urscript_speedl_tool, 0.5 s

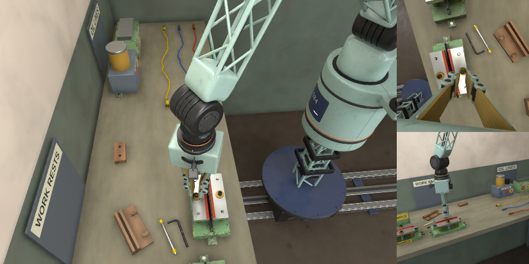R -3 747 402, 0 100 0, -97 0 24, 17. Base. Camera 849, 0 77 64, 100 0 0

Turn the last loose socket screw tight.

speedl(in_tool([-0.025, -0.020, 0.000, 0.00, 0.00, -0.07]), a=5)
rq_move(231)
set_base([0.001, -0.001, -0.002])
